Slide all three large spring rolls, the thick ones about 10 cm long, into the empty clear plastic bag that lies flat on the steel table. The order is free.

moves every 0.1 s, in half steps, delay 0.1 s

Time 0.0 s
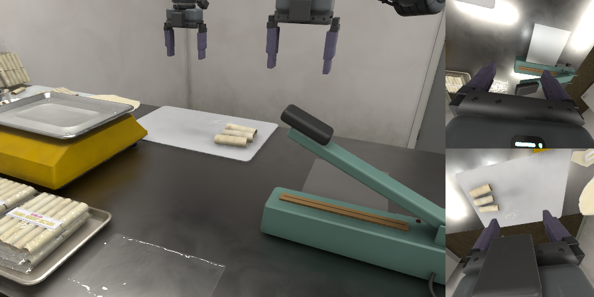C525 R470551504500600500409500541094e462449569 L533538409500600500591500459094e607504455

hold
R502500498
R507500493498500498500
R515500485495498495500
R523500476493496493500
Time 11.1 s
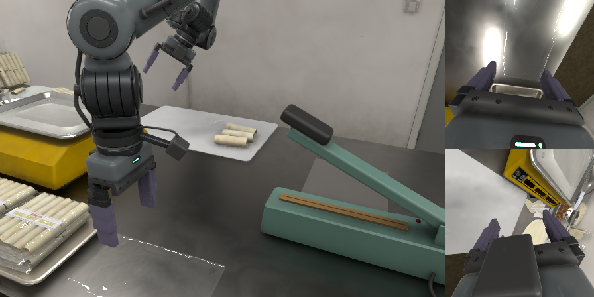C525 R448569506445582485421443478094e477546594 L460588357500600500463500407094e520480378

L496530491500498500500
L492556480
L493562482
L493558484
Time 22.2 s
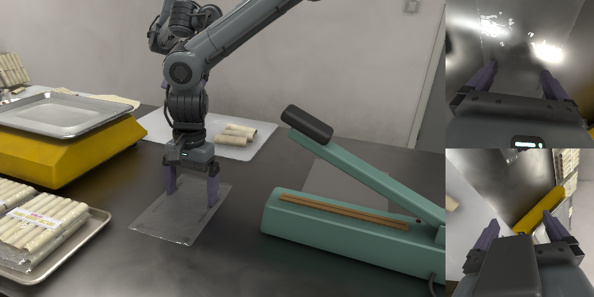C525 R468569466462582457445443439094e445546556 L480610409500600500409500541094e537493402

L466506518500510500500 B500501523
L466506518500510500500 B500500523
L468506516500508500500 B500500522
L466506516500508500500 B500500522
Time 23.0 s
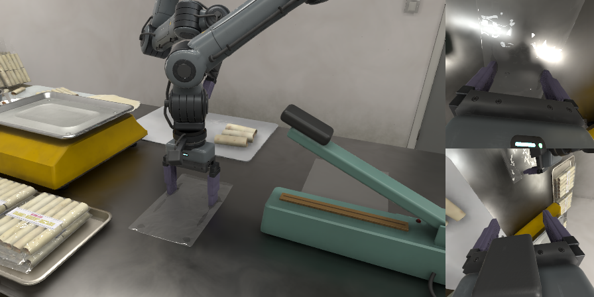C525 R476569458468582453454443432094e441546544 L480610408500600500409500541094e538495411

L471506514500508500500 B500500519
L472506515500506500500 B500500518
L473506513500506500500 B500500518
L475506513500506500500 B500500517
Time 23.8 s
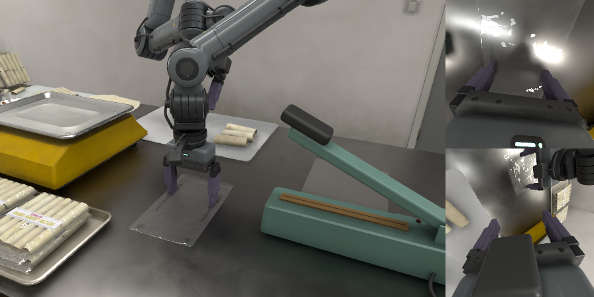C525 R483569453473582449462443427094e439546534 L480610408500600500409500540094e539496420

L482506511500504500500 B500500513
L484506509500504500500 B500500512
L484506509500504500500 B500500511
L486506509500504500500 B500500510
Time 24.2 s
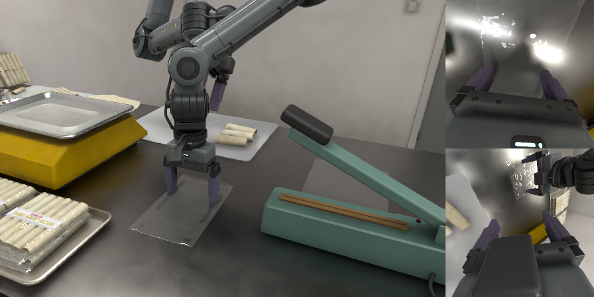C525 R486569451475582448465443426094e438546531 L480610408500600500409500540094e538497423

L486506507 B500500509
L488506508500502500500 B500500508
L491506506500504500500 B500500507
L491506506 B500500507
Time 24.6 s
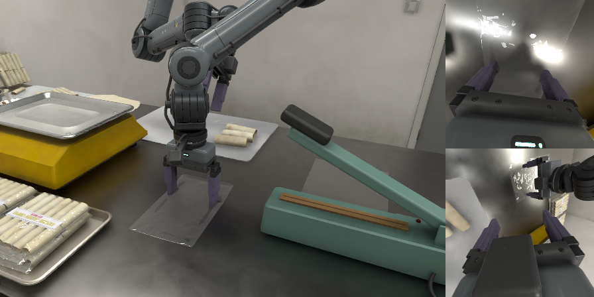C525 R488569450477582448467443425094e438546528 L480610408500600500408500540094e538497426

L493504507 B500500506
L495504505500502500500 B500500504
L497506504 B500500503
L498506502
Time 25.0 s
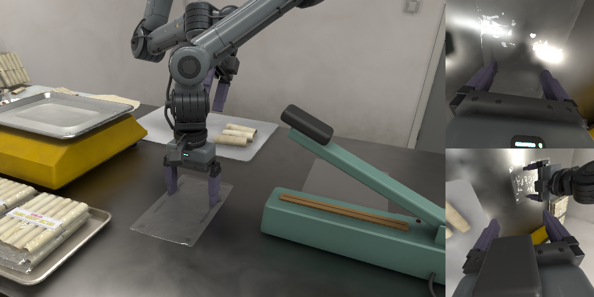C525 R489569449478582447468443424094e438546527 L480610408500600500409500540094e538498427

B500500502
L500504502
hold
hold
L500500500
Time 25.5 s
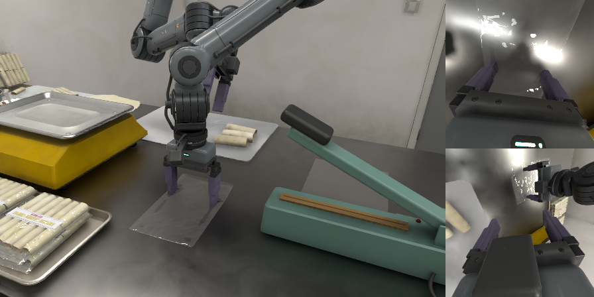C525 R489569449478582447468443424094e438546526 L481610408500600500408500540094e538498428

hold
hold
hold
hold
hold
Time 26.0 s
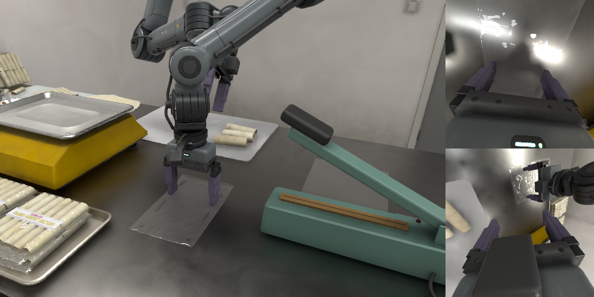C525 R489569449478582447468443424094e438546526 L481610408500600500408500540094e538498428

hold
hold
hold
hold
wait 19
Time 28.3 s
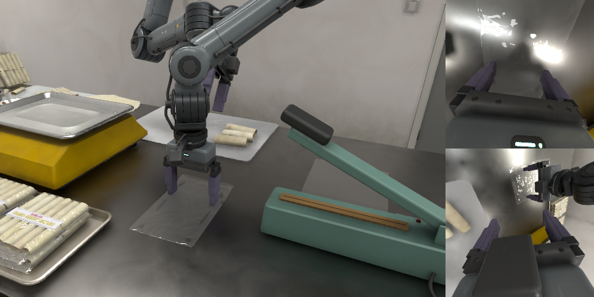C525 R489569449478582447468443424094e438546526 L481610408500600500408500540094e538498428

hold
hold
hold
R502524482500500500460
R503550464500500500460 L500502502
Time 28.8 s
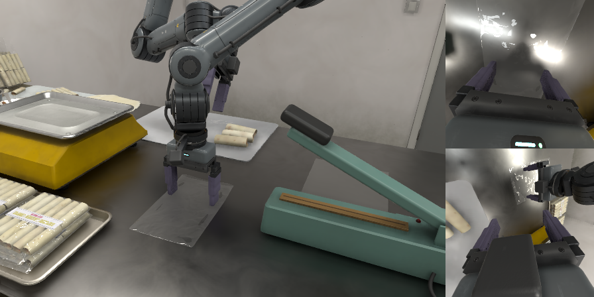C525 R489569449478582447468443424094e438546526 L481610408500600500408500540094e538498428

R502558458500502500460 L500504500
R504556460
R506556462
R504554462
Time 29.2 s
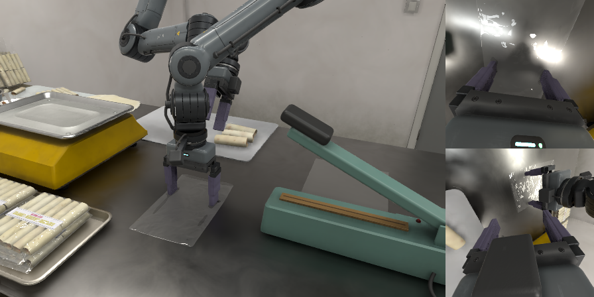C525 R490581440477582447468442425094e433541510 L480610408500600500408500540094e538498428

R503552466
R502548472
R499544477500502498460
R496540481500502498462
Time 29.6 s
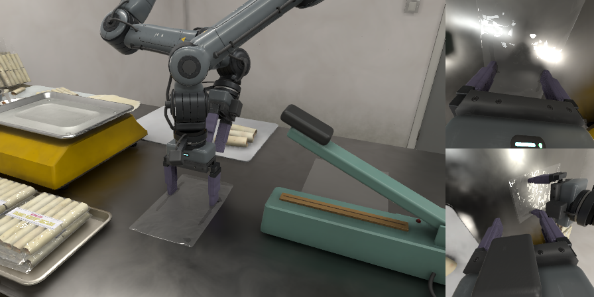C525 R491593433477582447468442425073e428530489 L480610408500600500408500540094e538498428

R497536483
R497532487
R494532489
R496530489
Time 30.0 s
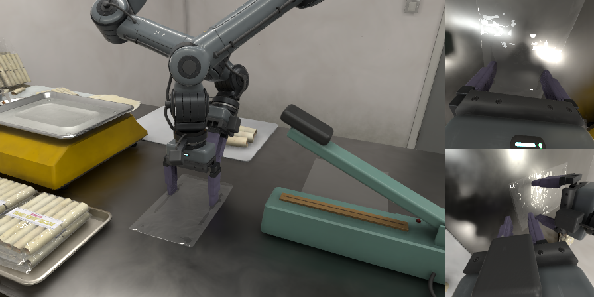C525 R489601428477582447467442425035e428522478 L480610408500600500408500540094e538498428

R497518493
hold
R500500502
hold
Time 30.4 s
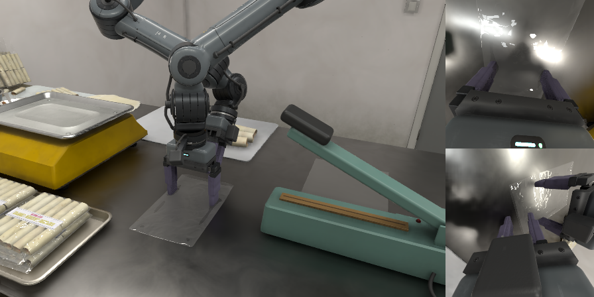C525 R489605427477582447467443425035e428519475 L480610408500600500408500540094e538498428

hold
hold
R500502500
hold
R500504500
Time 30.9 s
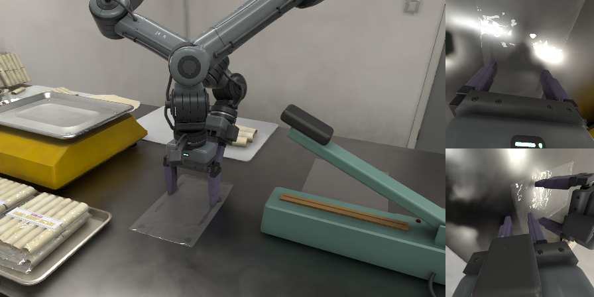C525 R489605427477582447467443425035e428519475 L480610408500600500408500540094e538498428

hold
R500504500
R502504500
R502504500
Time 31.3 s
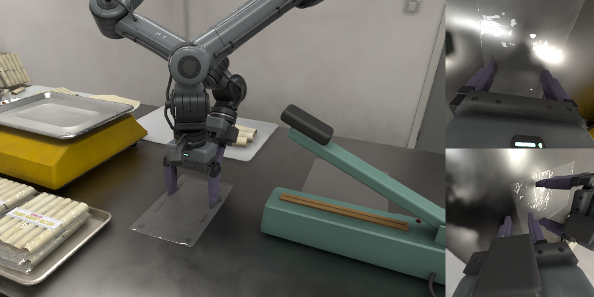C525 R489606427477582447467443425035e429519475 L480610408500600500408500540094e538498428

R500500500 L500500500
hold
hold
hold
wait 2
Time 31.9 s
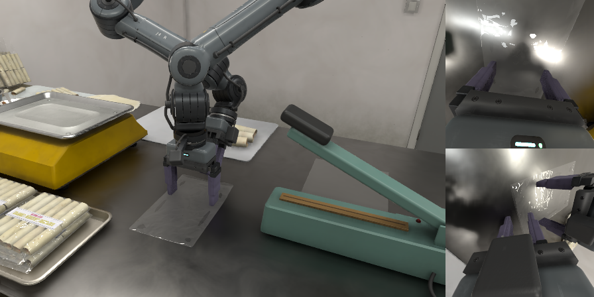C525 R489606427477582447467443425035e429519474 L480610408500600500408500540094e538498428

hold
hold
hold
R502500500 L500504500
L500506500
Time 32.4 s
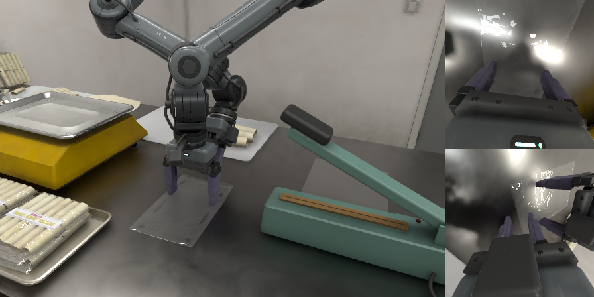C525 R489606427477582447467443425035e429519474 L480610408500600500408500540094e538498428

hold
L502506502
hold
hold
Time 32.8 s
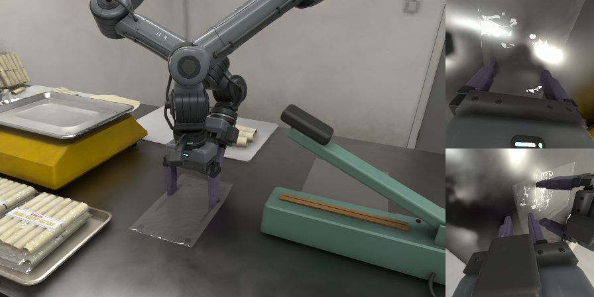C525 R489606427477582447467443425035e429519474 L480610408500600500408500540094e537498428

hold
hold
hold
hold
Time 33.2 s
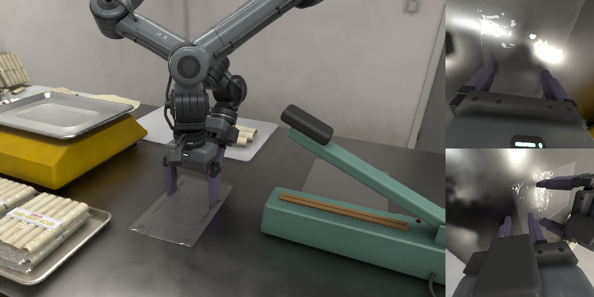C525 R489606427477582447467443425035e429519474 L480610408500600500408500540094e537498428

hold
hold
hold
hold
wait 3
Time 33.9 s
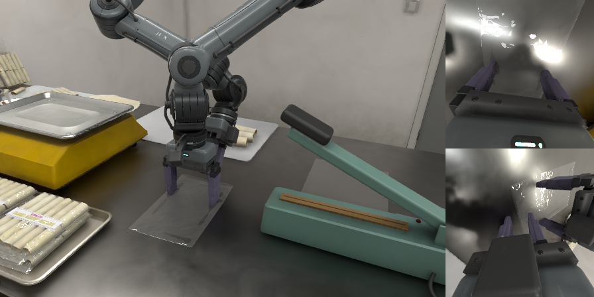C525 R489606427477582447467443425035e429519474 L480610408500600500408500540094e537498428

hold
hold
hold
hold
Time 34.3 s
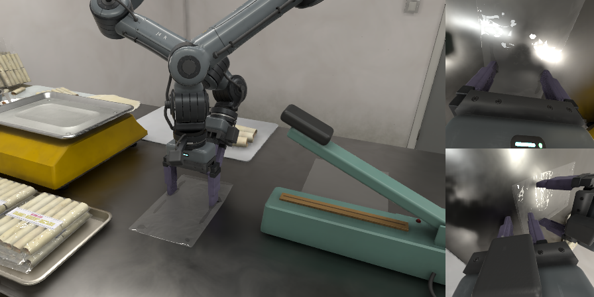C525 R489606427477582447467443425035e429519474 L480610408500600500408500540094e537498428

hold
hold
hold
hold
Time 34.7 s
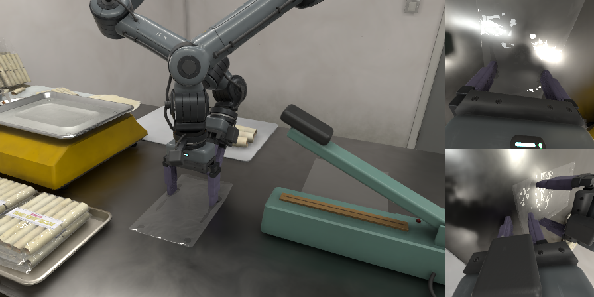C525 R489606427477582447467443425035e429519474 L480610408500600500408500540094e537498428

hold
hold
hold
hold
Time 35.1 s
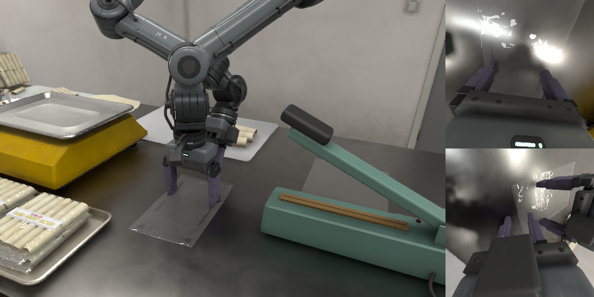C525 R489606427477582447467443425035e429519474 L480610408500600500408500540094e537498428

hold
hold
hold
hold
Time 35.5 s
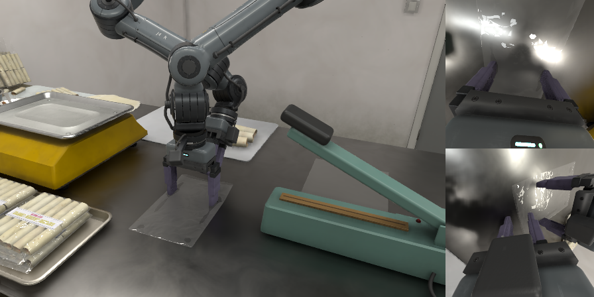C525 R489606427477582447467443425035e429519474 L480610408500600500408500540094e537498428

hold
hold
hold
hold
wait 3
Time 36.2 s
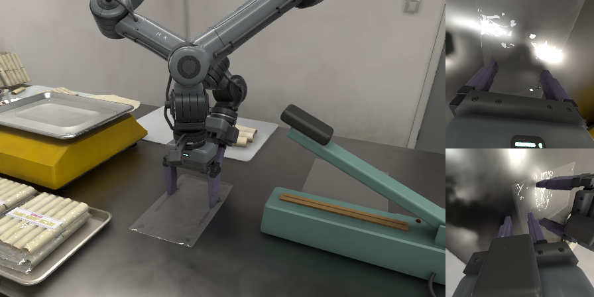C525 R489606427477582447467443425035e429519474 L480610408500600500408500540094e537498428

R498500498
R495500493500498502500
R494500489
R495500485
